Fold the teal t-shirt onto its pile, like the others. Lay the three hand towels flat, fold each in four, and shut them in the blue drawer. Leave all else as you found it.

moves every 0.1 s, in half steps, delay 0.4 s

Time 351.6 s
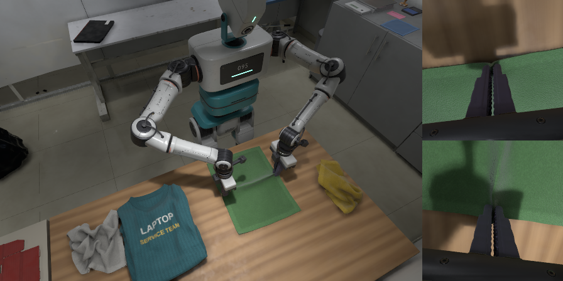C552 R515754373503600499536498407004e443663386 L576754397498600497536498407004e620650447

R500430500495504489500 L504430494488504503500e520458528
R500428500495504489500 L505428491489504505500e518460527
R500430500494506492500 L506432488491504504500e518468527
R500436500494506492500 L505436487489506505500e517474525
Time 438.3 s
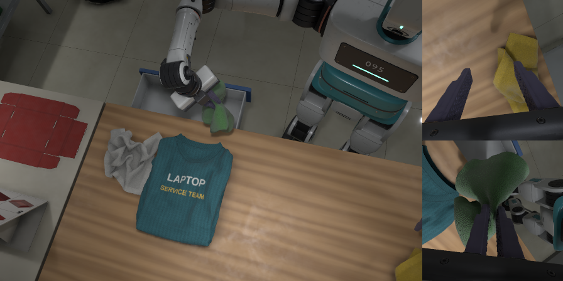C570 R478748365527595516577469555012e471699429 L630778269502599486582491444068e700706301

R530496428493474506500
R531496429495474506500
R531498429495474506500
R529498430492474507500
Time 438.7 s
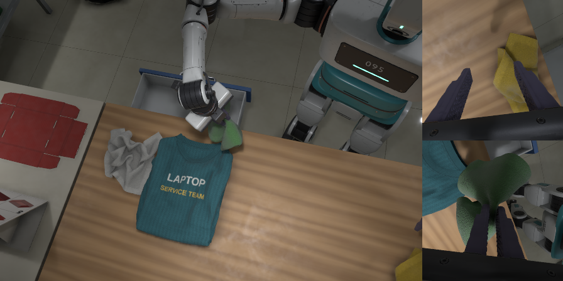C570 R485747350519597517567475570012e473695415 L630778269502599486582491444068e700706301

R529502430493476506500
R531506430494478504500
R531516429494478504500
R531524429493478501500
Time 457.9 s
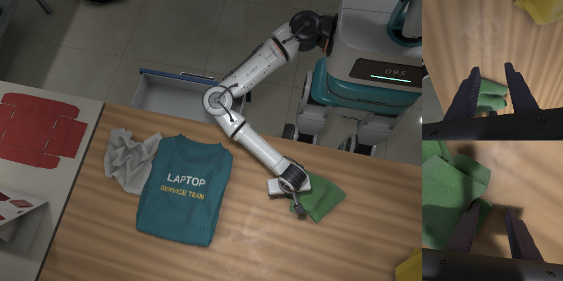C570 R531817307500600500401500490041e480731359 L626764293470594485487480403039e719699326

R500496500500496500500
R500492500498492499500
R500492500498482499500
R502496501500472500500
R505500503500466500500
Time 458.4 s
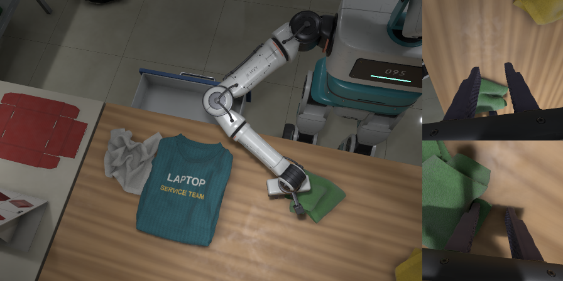C570 R531818307500600500401500489041e481731359 L626764293470594485487480403039e719699326

R505500503500464500500
R506500505500466500500
R508500506500466500500
R507500503500466500500
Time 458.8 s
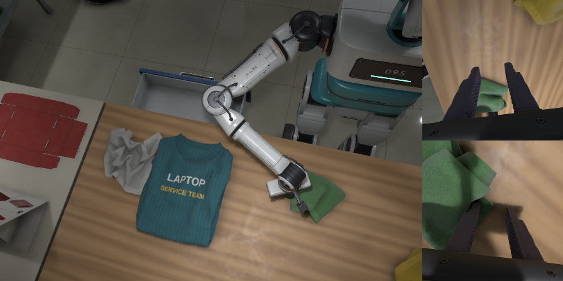C570 R531816308500600500404500473041e480731360 L626764293470594485487480403039e719699326

R507498503500466500500
R507500503500468500500
R507500503500468500500
R507500503500468500500
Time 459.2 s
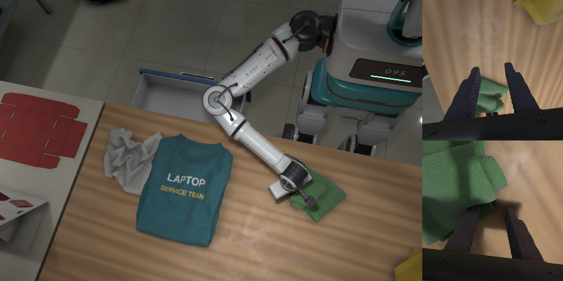C570 R533817309500600500414500449041e480730360 L626764293470594485487480403039e719699326

R509500504500468500500
R509500504500468500500
R507500503500470500500e503492493
R505502503500470500500
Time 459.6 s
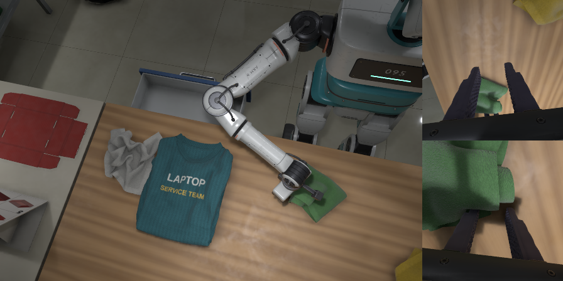C570 R535816310500600500432500427041e481730359 L626764293470594485487480403039e719699326

R504502502500470500497
R502502501500482500500
R500504500500494500500
R500508500
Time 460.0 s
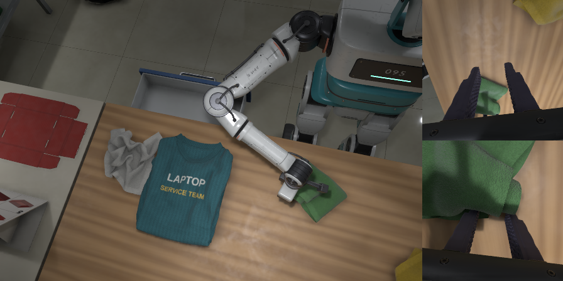C570 R536816310500600499449500414041e481729358 L626764293470594485487480403039e719699326

R500508500
R500506500
hold
hold
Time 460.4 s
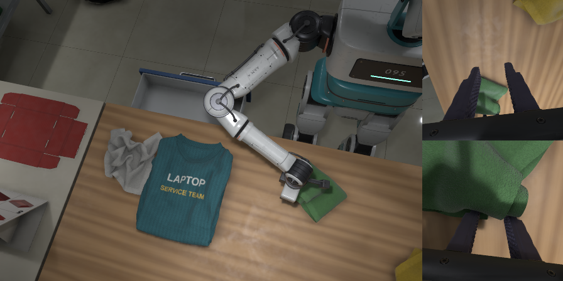C570 R536817310500600500459500409038e481729358 L626764293470594485487480403039e719699326

R501490498
R499480497
R498480499
R499484502
R502490514
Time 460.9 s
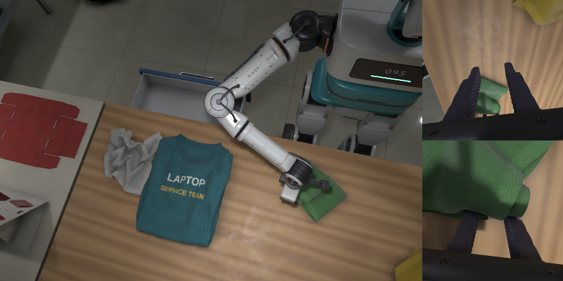C570 R536818311500600500459500409038e481729357 L626764293470594485487480403039e719699326

R507496528
R508500535
R509502533502500501500
R508506521
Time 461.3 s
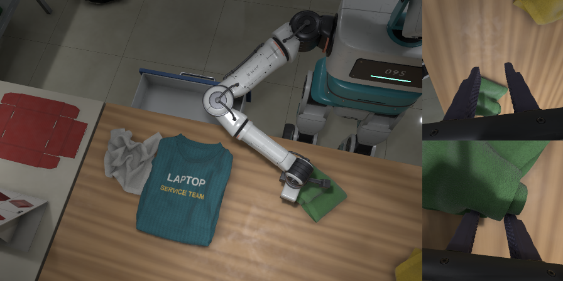C570 R536814310500600499459500409038e481727358 L626764293470594485487480403039e719699326

R505512509
R501520503
R502526501
R503518499
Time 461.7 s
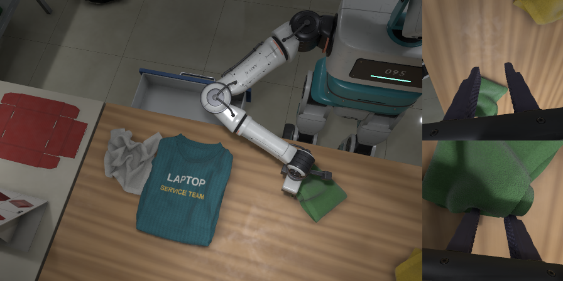C570 R538814317500600500459500409038e479728360 L626763293470594485487480403039e719699326

hold
hold
hold
R499510502499502502493
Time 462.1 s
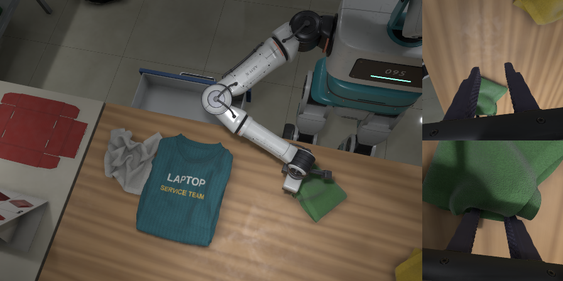C570 R539817318500600500459500409039e480729360 L626763293470594485487480403039e719699326

R499510502499502502490
R497510501
R497510501498500499490
R494510499497500501492
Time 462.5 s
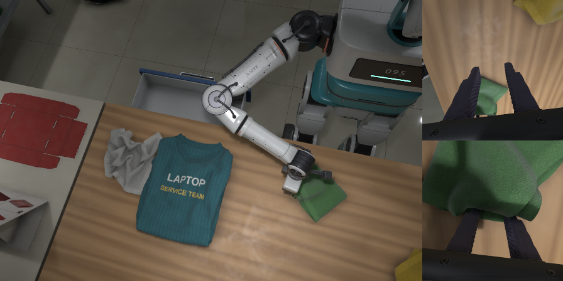C570 R539817318500600501459501409038e480729360 L626764293470594485487480403039e719699326

R494510499499500502490
R492510498499500502494
R492510498498502504490
R492510498
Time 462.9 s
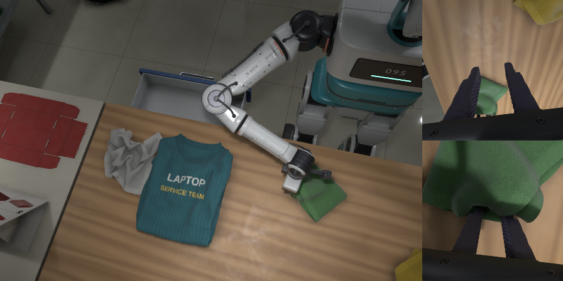C570 R539817318501600500459501409023e480729360 L627763293470594485487480403039e719699326

R492510498499500502494
R492510498499500502494
R492510498
hold
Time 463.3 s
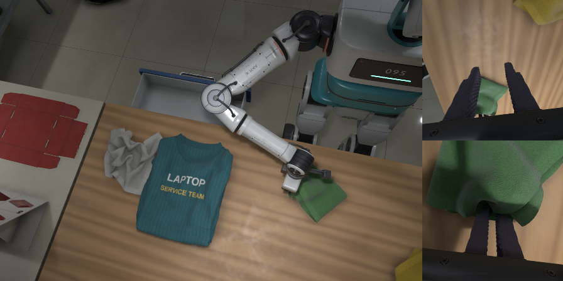C570 R538817318501600500459501409011e479729361 L627763293470594485487480403039e719699326

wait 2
R492490498501502503500
R493472497
R497458492500504504500
R500450491
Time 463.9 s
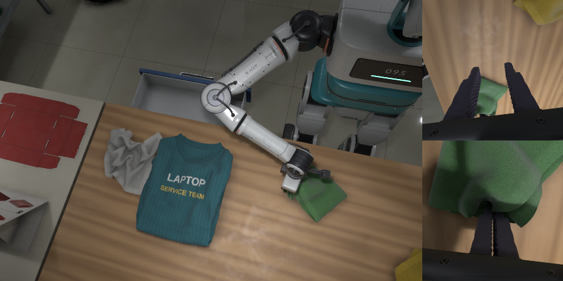C570 R538817318501600500459500409003e479729361 L627763293470594485487480403039e719699326

R501448489499502502500e499468493
R501446489500504500500
R501444487497512501500 L498498499499498506500
R503442484493518501500 L499496497499498511500
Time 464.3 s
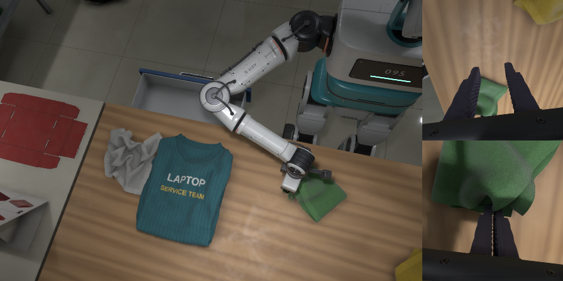C570 R537810317499600500457500410003e479727361 L626763293470594485487480403039e719699326

R505438480491520500500 L499494497499498513500
R503434479491522500500 L498492495499498513500
R504432478491522500500 L499490493499496513500
R507432475491520500500 L500488491499496511500
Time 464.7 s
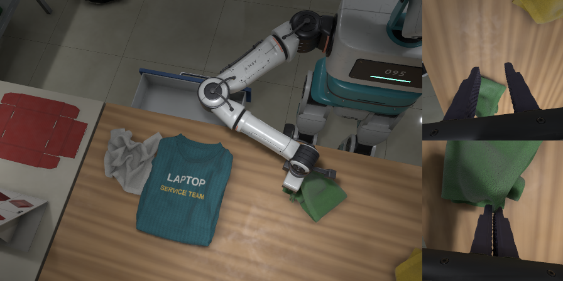C570 R537798315499600498451498413003e478721360 L626763293467593484488480403039e719700327

R506430474491520500500 L500486491499498511500
R504428473491522500500 L498486490499498513500
R505428471491522500500 L498486490499496513500
R505430471491520500500 L498486490499496513500
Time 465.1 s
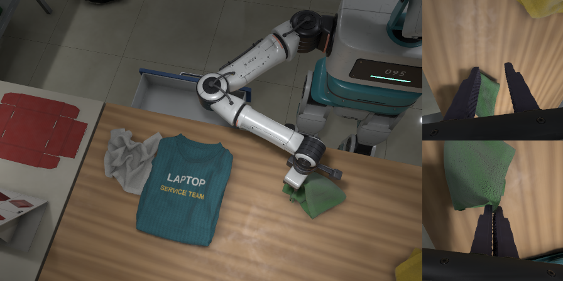C570 R538784310498600491438492422003e478715359 L626761292459590483493478403039e723703331

R500432471491522500500e511460492 L498486490499498513500
R499432473489522499500e512460493 L495486491500498513500
R499432473487520499500 L493488492501496516500
R498434471486518496500 L491488491502496519500
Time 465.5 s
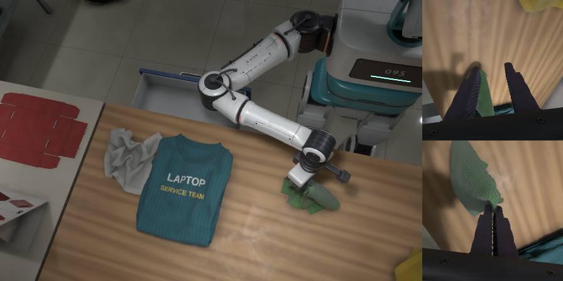C570 R540768304496599485426487434003e480709357 L626758290452585481497476403039e726705334

R497434470486518496500 L489486490501496521500
R497434470486518496500 L486486491501496521500
R497434468486518498500 L484488492501496521500
R496434467486518498500 L481486493502496523500
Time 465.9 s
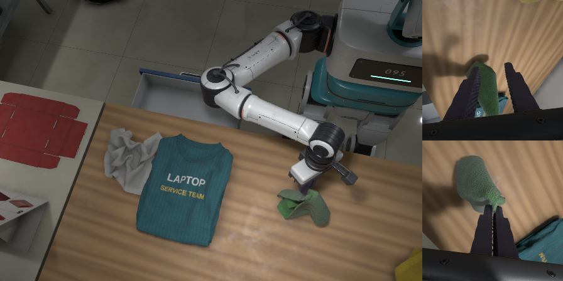C570 R539753298494597478417483448003e483701355 L624755288443579480502477403039e728707338

R496434467484518497500 L479486492502496523500
R496434467485518495500 L478486490501496521500
R494436466486518496500 L477486492501496521500
R494436466486518498500 L477486492503496521500
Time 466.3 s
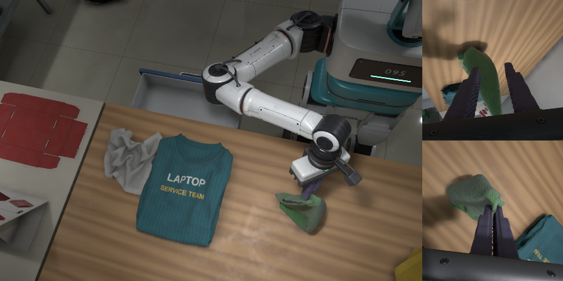C570 R539738291493595469410480462003e485696355 L621752286431570479508479403039e730709341

R494436466484518497500 L479488492503496521500
R494436466485518495500 L477488492501496521500
R493438468485518495500 L477488492501496521500
R493440468486518498500 L477488492501496521500
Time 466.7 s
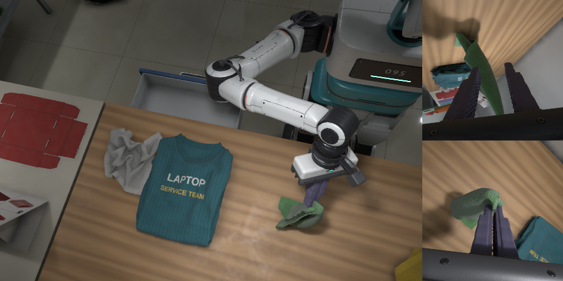C570 R538724284491591460405480477003e488690354 L616749284422558478514482403039e731711342

R493442468485516495500 L480490491501498522500
R492442470484514492500 L481490493503500521500
R489442471484514492500 L479490492503500521500
R489444471484514492500 L479490492501500521500
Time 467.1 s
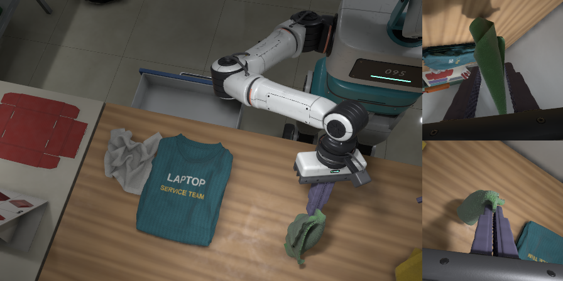C570 R536710276488587451402482492003e492685352 L611746282414545476520487403039e730712342

R490444469484514492500 L480492491501500521500
R488446470484514492500 L480490491501500521500
R487452472486514493500 L479492492502500519500
R489456477487512494500e512480503 L480492495501500516500
